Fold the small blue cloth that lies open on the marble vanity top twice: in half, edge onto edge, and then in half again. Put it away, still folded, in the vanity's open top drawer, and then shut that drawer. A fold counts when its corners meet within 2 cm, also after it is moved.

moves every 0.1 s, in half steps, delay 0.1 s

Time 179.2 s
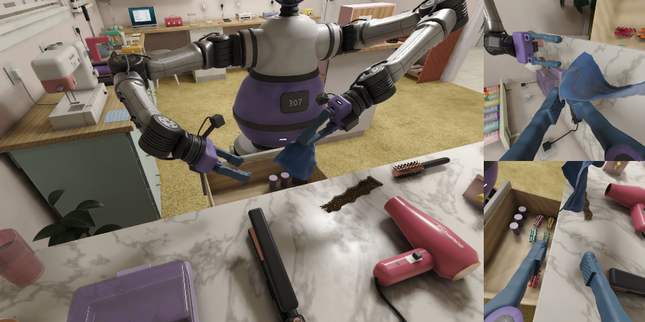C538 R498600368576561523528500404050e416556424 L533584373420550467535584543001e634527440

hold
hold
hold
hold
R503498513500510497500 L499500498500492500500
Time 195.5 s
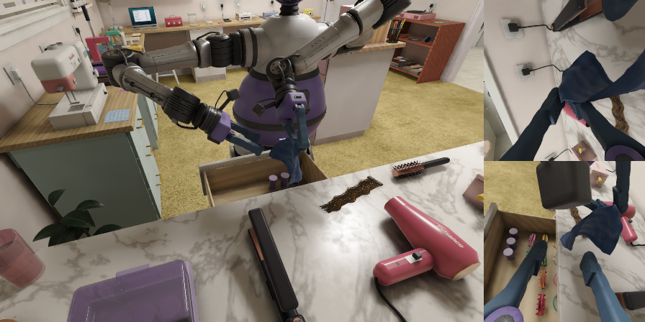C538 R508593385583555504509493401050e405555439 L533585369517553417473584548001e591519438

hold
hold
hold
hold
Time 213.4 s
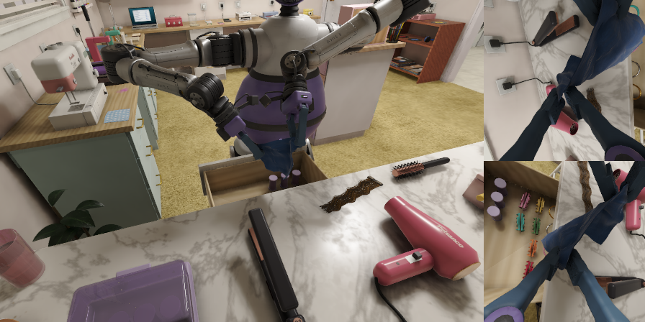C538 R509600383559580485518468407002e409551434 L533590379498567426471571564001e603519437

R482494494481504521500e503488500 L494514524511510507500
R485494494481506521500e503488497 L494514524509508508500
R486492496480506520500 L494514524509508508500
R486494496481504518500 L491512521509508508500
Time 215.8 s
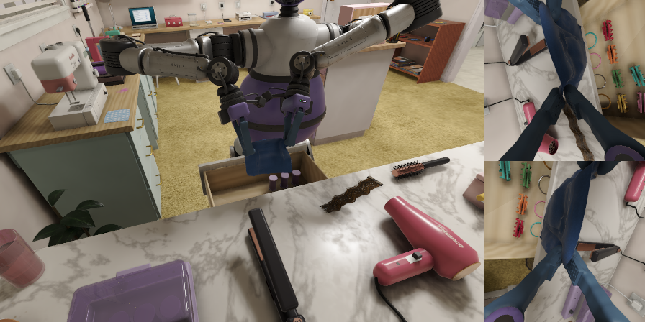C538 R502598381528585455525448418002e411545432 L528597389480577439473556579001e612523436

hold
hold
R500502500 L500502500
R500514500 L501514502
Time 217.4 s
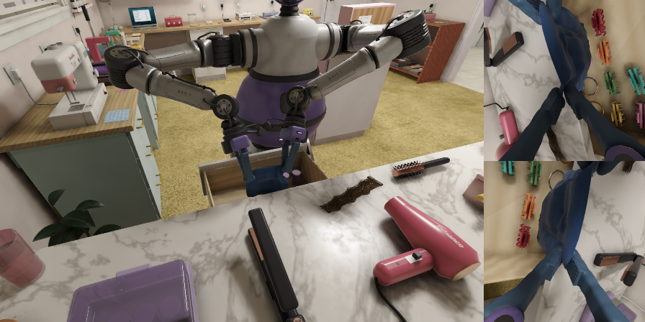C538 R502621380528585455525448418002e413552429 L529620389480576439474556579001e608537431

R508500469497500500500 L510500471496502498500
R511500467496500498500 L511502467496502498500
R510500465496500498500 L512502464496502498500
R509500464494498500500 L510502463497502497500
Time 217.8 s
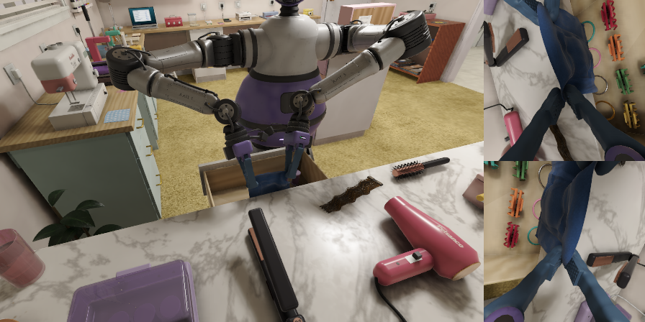C538 R504622373529583452525446420002e416552425 L531621381480575437476559577001e609538431

R510502463 L510502463497502497500
R512502461496500498500 L510502463496502498500
R510502463494500500500 L510502463496502498500
R510500463494500500500e516494484 L510502463495502497500
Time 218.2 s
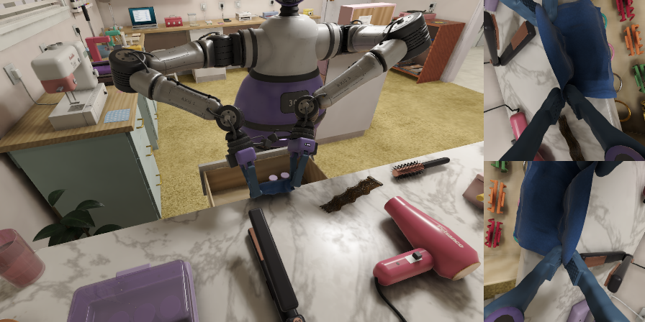C538 R506622365529582450525443422002e419553422 L533621373481574436478561576001e609539431

R509500464 L510502465
R508502467497500500500 L510502468497502497500
R508502469496500498500 L508502469497502497500
R508500472496500498500 L508502472
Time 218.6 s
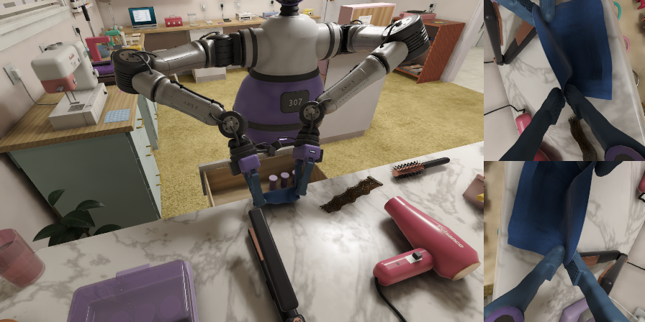C538 R508622358530580448525441423002e423552418 L535622366481573434481563575001e608540430

R506500476497500500500 L506502476497502500500
R504500486 L504500486
hold
hold
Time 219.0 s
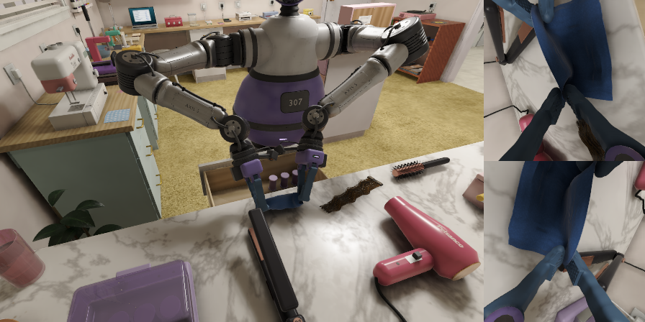C538 R510623354530579447525440424002e425552417 L536622362481572433482564574001e608541430

hold
hold
hold
hold
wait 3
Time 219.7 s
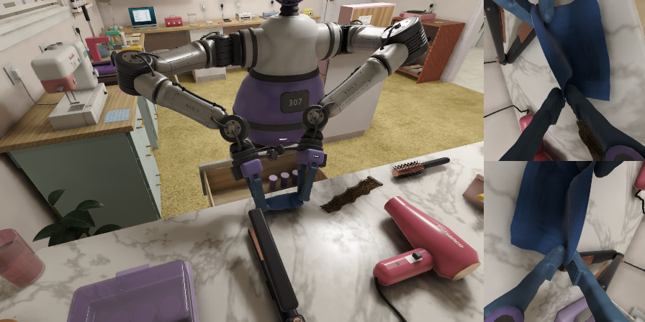C538 R510622354530579447525440424002e425553417 L536622362481572433482564574001e608541430

hold
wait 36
R499500511494502500500 L499500508496500498500
R497500521492504499500 L499500517495500497500
R497500524490504498500 L500500521492500496500
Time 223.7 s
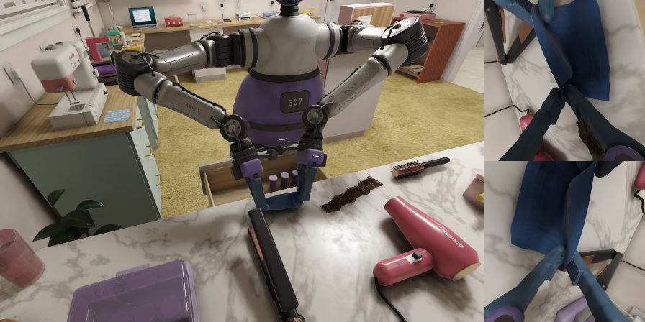C538 R510623355530578445525438425002e424553417 L536622362481571432482565574001e608541430

R497500524492504496500 L500500518493502498500
R498502525492504496500 L500500518493502498500
R499502524490502498500 L500500518493500498500
R498504520492502499500 L500506516495500497500
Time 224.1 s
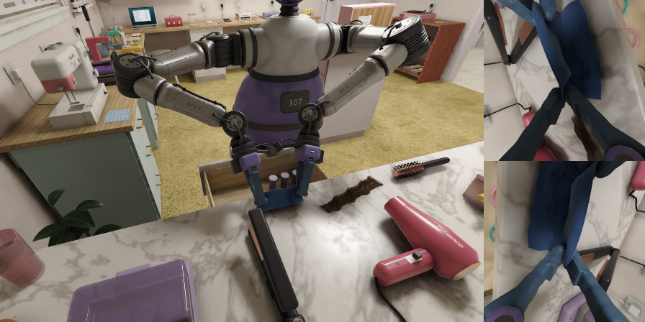C538 R509622360529574439521433429002e421556420 L536622367482568429484570570001e609541430

R499508514493502498500 L500510513495502497500
R498512513495502497500 L500512513493504498500
R499512514496502498500 L500514513493504498500
R499512514494502500500 L501512510493502498500
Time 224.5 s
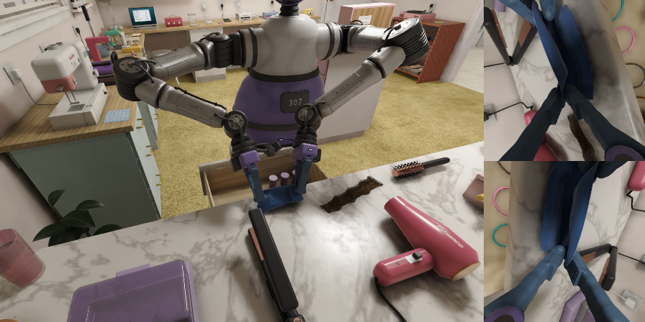C538 R509624364530570435519429432002e420559421 L536624370482565426487573567001e609542430

R500510513494502500500 L499510511493502498500
R499506508496502498500 L498506507
hold
hold
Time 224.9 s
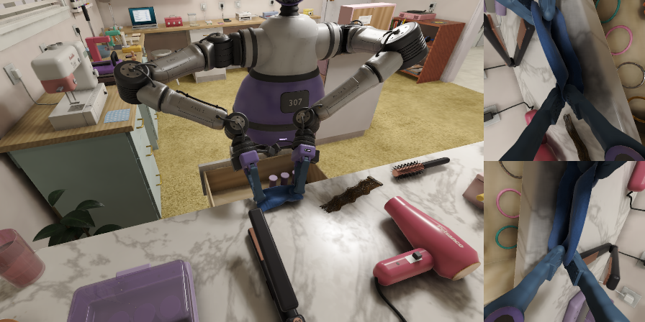C538 R509626366529567432517426435002e419561422 L536626372482561423489576564001e608545430

hold
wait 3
R502490490501500502500 L504490492503502500500
R506480479505500503500e508476488 L507480484507502499500
R508476475507500502500e514474486 L509476479509500498500
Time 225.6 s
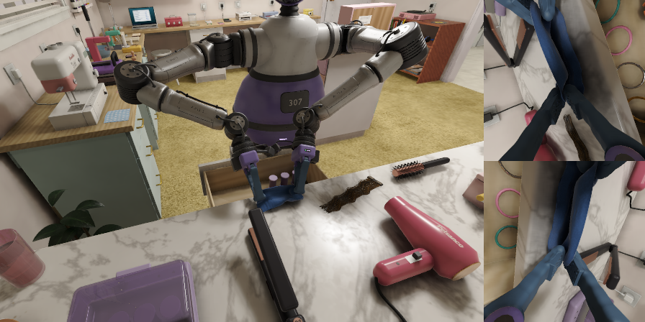C538 R509625366529567432517426435002e420561421 L536625371482562424489576565001e609544430

R509476477507500502500 L507476481509500498500
R509476477505500503500 L506474479509500498500
R509480477504500502500 L508478478509500498500
R508494472503500500500 L509494477506500498500
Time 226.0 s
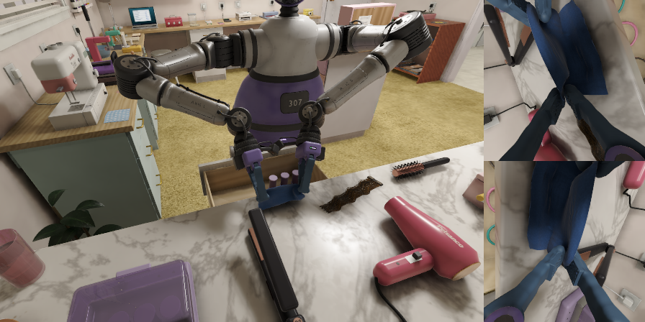C538 R511620360527571435519430431002e423555418 L537620367483567428490571569001e609538431

R508510469 L509512474
R510518468 L510518471
R511518470 L510518471
R508520475497500500500 L509520477497502500500
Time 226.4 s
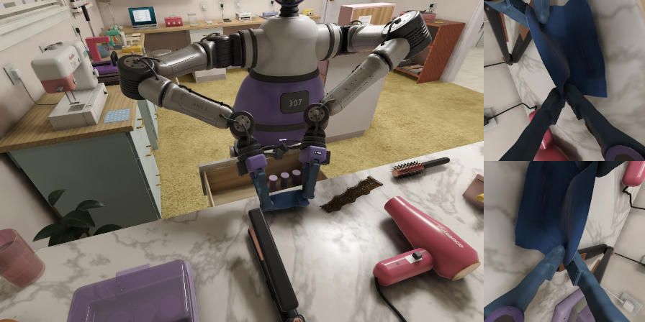C538 R513621354527572436519431430002e426555415 L539621361483569430491570571001e608539431

R507522481 L507522481495504497500
R507522481496500498500 L507524481493504495500
R506522482496500498500 L506520482495504497500
R502514490 L504512489
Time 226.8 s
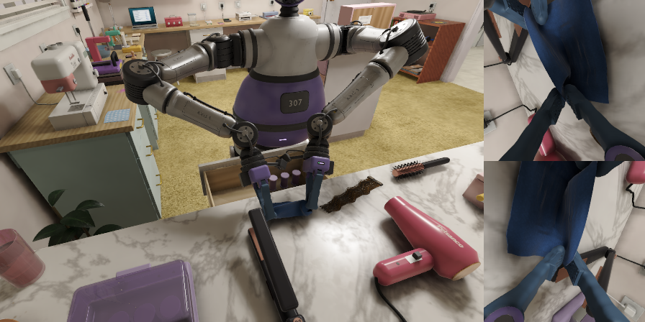C538 R514626349528571435519430432002e430558413 L541626356483568428494572569001e607543430

R500504497 L502504496
hold
hold
hold
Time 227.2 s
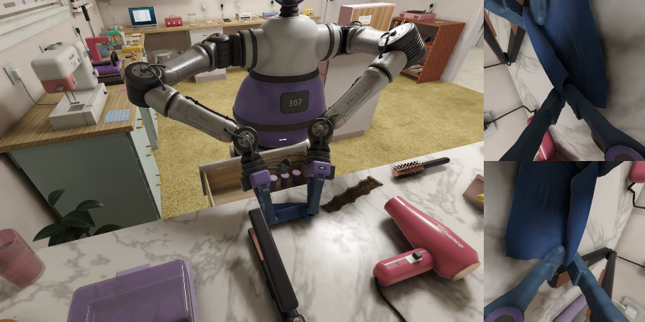C538 R515627347528570434518429432002e431560413 L542627355483567428495573568001e607545430

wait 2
R499500508497502500500 L502498506499502498500
R500500518497504500500 L503498510
R501498526497506500500 L503500513497502500500
R500500528497506500500e498500501 L503500516496502498500
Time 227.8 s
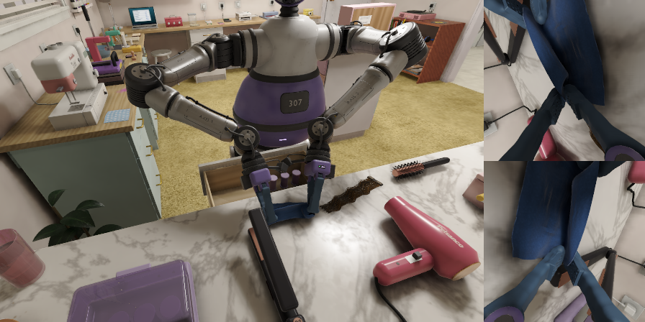C538 R515627349527569433517428433002e430560413 L542627356483567427496573568001e608544430

R500500528497508500500 L504500517
R500500528497508500500 L503500516497502500500
R501500526498506501500 L502500514497502500500
R500500521498504501500 L503500513
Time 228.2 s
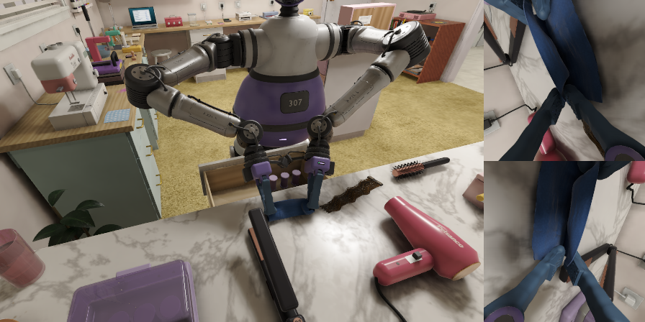C538 R515627356523567430513426434002e430561413 L543627359482565426497575566001e610544430

R500498513 L501500507499500498500
hold
hold
hold
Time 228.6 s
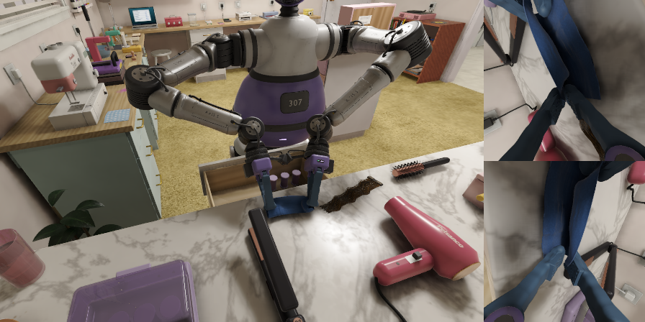C538 R515627359522567429513426434002e430562413 L543627361482564425498576566001e611544430

hold
R498502504499500498500 L498500507498500501500
R497502505496500498500 L498500513496500501500
R495502510493500498500 L496500517496500501500
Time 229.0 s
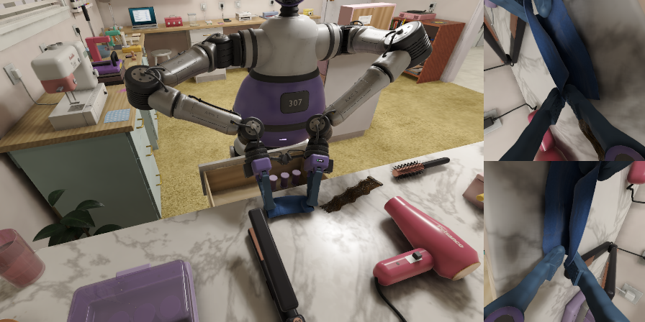C538 R515627359522566429512425434002e429562414 L543627362482563425497576565001e611544430

R496502511493500498500 L494500515496500501500
R496502511493502498500 L494502518496500501500
R495500510494500500500 L494502518496500501500
R495500510496500498500 L494500515496500501500
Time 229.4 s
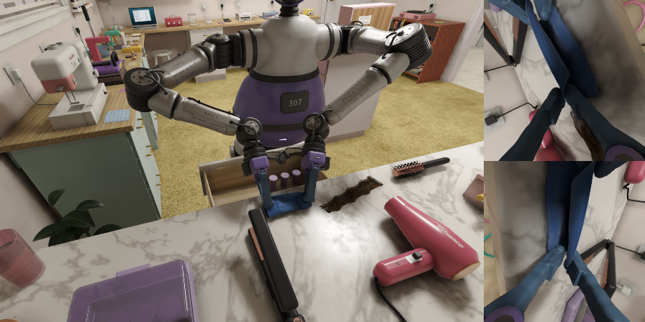C538 R514627361523562425511422438002e428564415 L541627366482561423497578562001e612545430

R496502508496500498500 L495500512496500501500
L498500507
L500500503
hold
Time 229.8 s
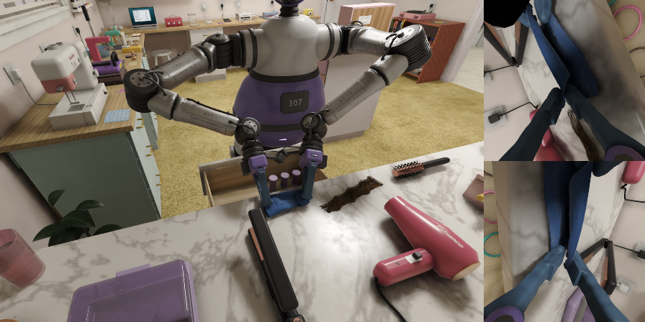C538 R513628363523561424510421440002e427565416 L541627368481559421496580560001e612546430

hold
R500494497500500500511 L500496497500500500511
R500490494500500500520 L500492494500500500520
R500490494 L500490494
R500492497500500500504 L503492497500500500521
R498494504 L503494503
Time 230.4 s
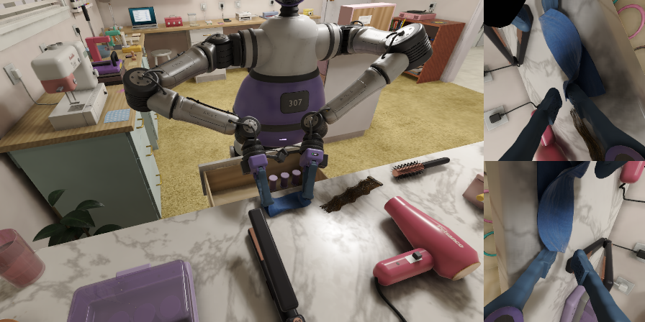C538 R513626362523561424510421440022e427564416 L541626367481559421497580560020e612545430

R496496511 L502496512
R492498522 L507496523
R490496532500500500506 L507494533500500500506
R489484540 L509486539
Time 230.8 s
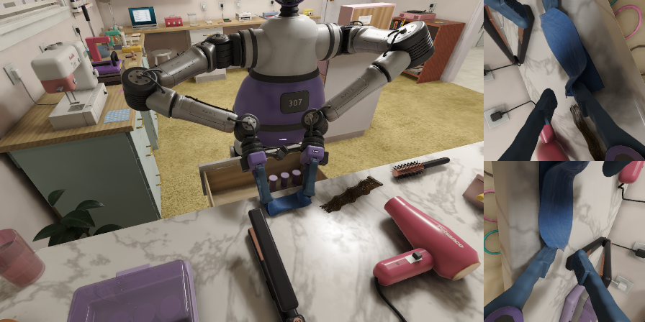C538 R513625364523561424510421440024e425564417 L542625370481559421496579561024e613544430

R488472542499500498505 L511474541500500500505
R489460533e483478514 L508460535
R494454524e489474509 L505452525
R498468513 L503470513
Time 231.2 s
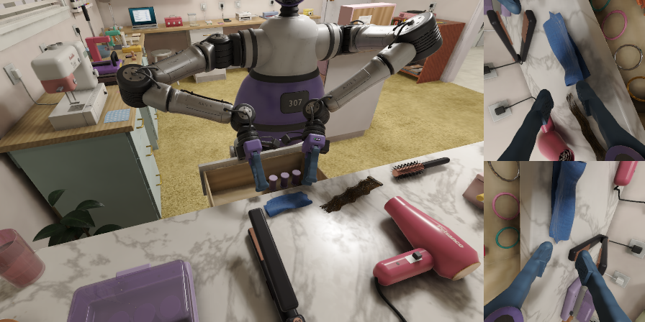C538 R510619373524560424510420440035e421562420 L544619378481559421496580560035e617538432

L501490504
R499500498501500502500
hold
R500500500
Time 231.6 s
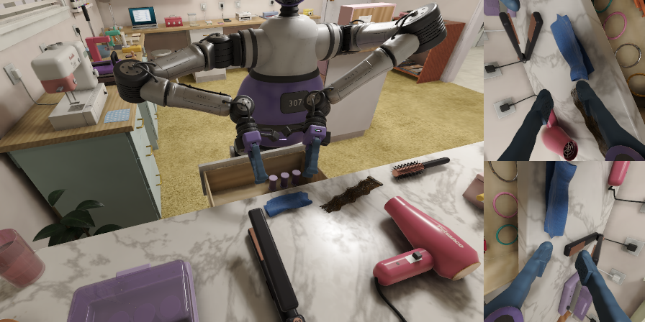C538 R510615374524560424510421440035e420560421 L544615380481559421496580560035e618535433

R500502500500500500497 L501500502500500500503
R503502497505500503500 L509492508504498505500
R509500495512498505494 L520482517509496511509
R516496491519498507500 L533472527514494517500
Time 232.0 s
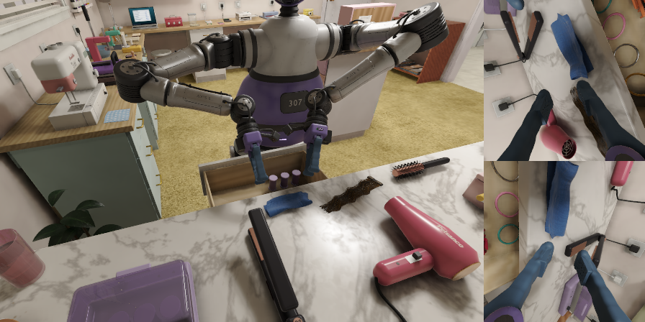C538 R510616374523563426512423438029e420559421 L545614381481560422494578562043e619534433

R519496489525496511495 L540462535518492521506
R522496489529496512500 L545456535519490523500
R525498489529496512496 L546452532521490522513
R531502490529496512500 L548450525522488520500
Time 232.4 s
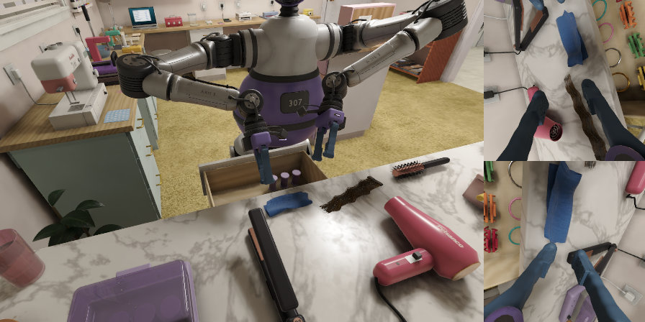C538 R514615372519578440519437425021e426554416 L554605388475566429478567571054e634528440

R533506490529496512495 L549446521524486519513
R535508492529498510500 L548444517524486519500e556462557
R535510494531500508495 L544446512521488516505
R539512496531500508500 L535458507516492513500
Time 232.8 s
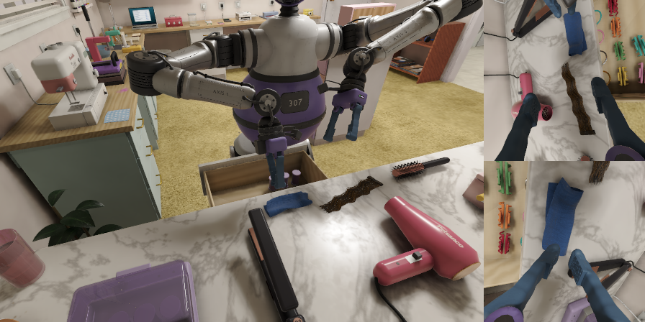C538 R522616369513590459525457413011e436551409 L565593393471574439462549578079e647519452

R543516495531500508500 L524472503512494508500
R546518495529500510500 L513486502507496505500
R546518495529500510490e576502475
R546516495529500510500
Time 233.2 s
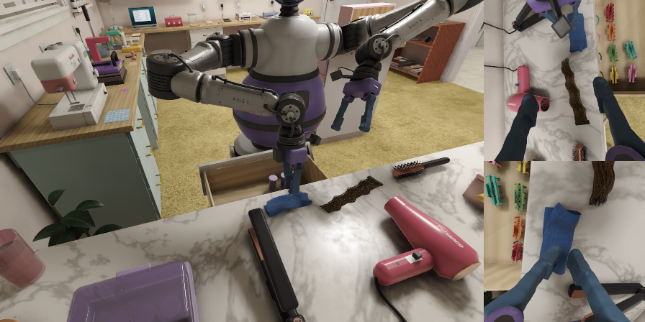C538 R532620369506598481528480406006e450551403 L569588394469576443456541580080e653516459

R541514496526500506500
R533512499519500504500
R521508498514500504500
R512502498
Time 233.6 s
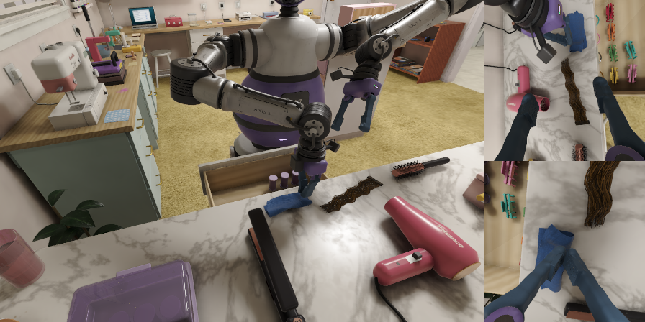C538 R540623368501600499528499404000e465553399 L569588394469576443456541580080e653516459

hold
hold
hold
R500512500500500500500
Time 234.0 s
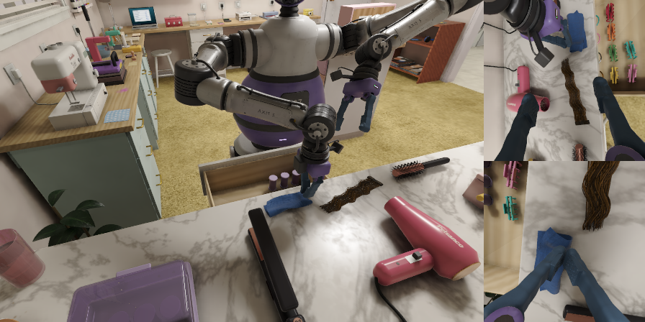C538 R541623368501600500528500404000e468554399 L569588394469576443456541580080e653516459

R500524500503500500500
R498530501
R499528498501500502500
R499526498501500502500
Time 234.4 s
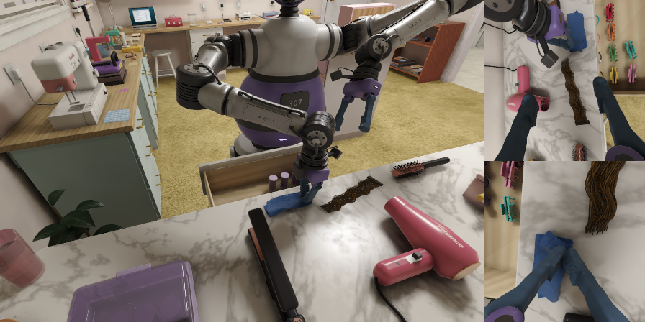C538 R540628368500600502528502404000e468556399 L569588394469576443456541580080e653516459

R498522501503500500512
R497512505
R495502510500500500520
R496498511497500500500
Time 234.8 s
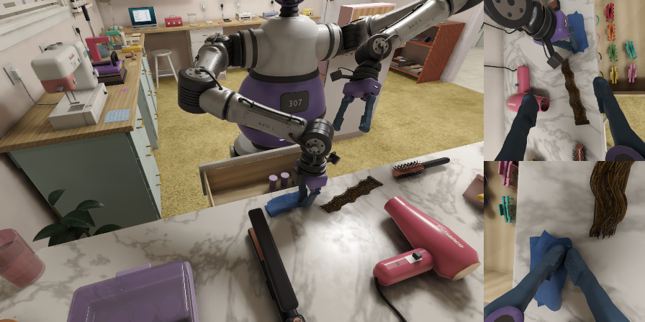C538 R540631369500600503528503404020e468559399 L569588394469576443456541580080e653516459

R498500510497500500508
R496500508
R495502510500500500507e493492501
R496500508
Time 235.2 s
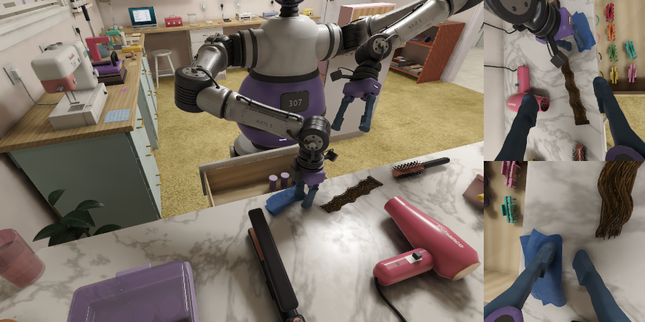C538 R539631370500600502528502404032e467558399 L569588394469576443456541580080e653516459

R501498507
R501484504
R497468500500500500522
R483456496
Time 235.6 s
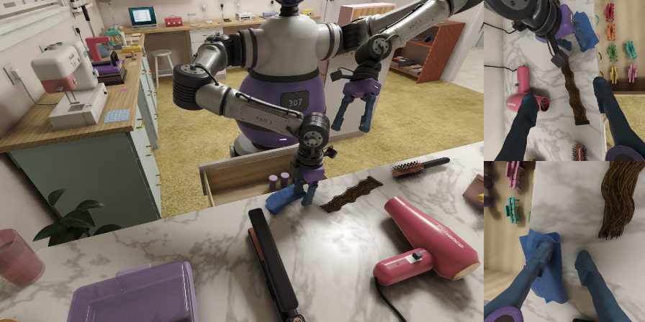C538 R539628372500600502528502404039e466557399 L569588394469576443456541580080e653516459

R465454493499500498538
R453454490
R450460490498500501530
R458468491
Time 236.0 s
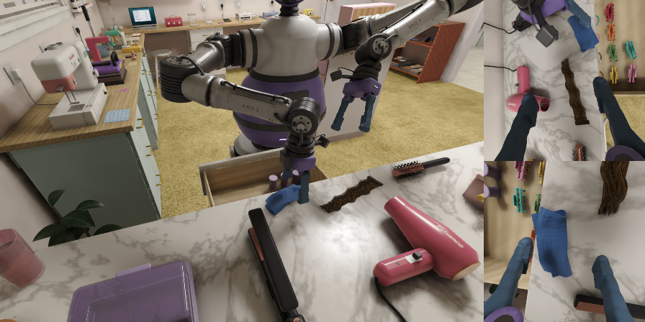C538 R531619370501600501528501404091e459552400 L569588394469576443456541580080e653516459

R471478493500500500500
R485488497e490490503
Re498490501
hold
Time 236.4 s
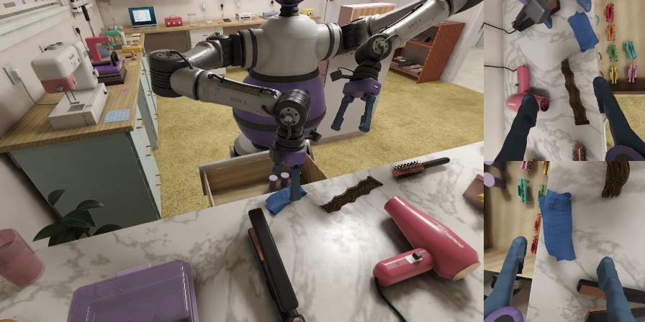C538 R526614369501600500528500404100e453549402 L569588394469576443456541580080e653516459

R500502500
hold
hold
R514508504500494500477
R529516510500486500460
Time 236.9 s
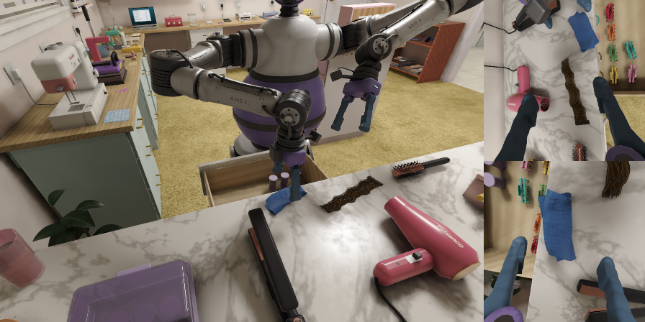C538 R526615369500600500529500404100e453549402 L569588394469576443456542580080e653516459

R545524517500480500460
R554530520500476500460
R550528518500476500460
R537522513500480500460
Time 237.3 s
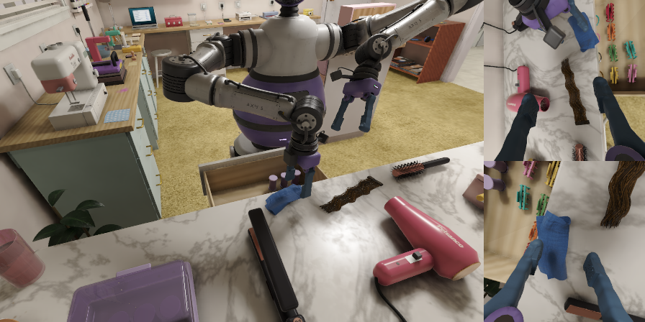C538 R536620373500600501544501410055e460552400 L569588394469576443456541580080e653516459

R526520509499488498460
R518524509499494498479
R509526508
R504526505e509506498
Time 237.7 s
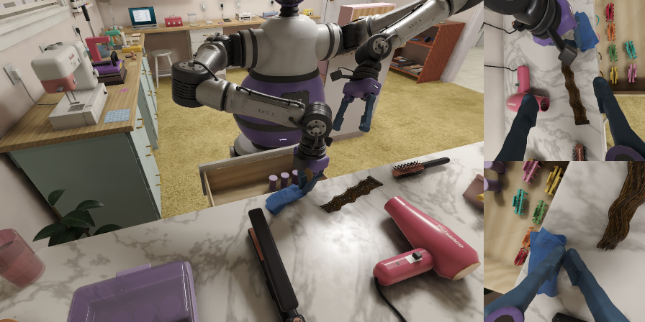C538 R541625375500600500551500414000e466555399 L569588394469576443456541580080e653516459

R500520506
R495514507
R492512509
R492512509
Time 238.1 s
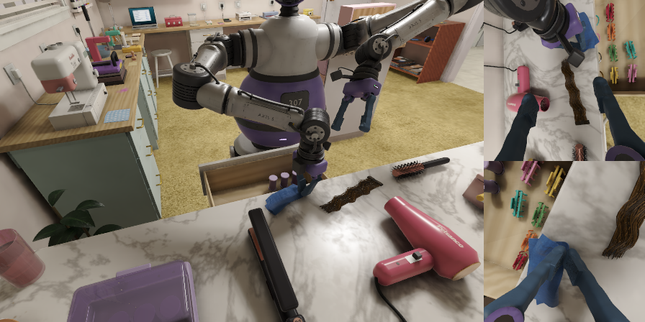C538 R541630376501600500551500414000e466556399 L569588394469576443456541580080e653516459

R494510508
R497510505
R498506504
R500502500
